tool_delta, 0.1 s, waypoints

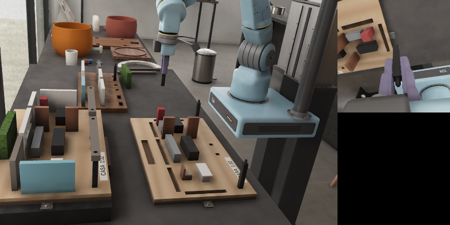R 21 327 1106, 0 100 0, -21 0 98, 10. Base. Camera 508, 4 40 92, 99 -11 0

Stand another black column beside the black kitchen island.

R456407500500500499497 B500500500
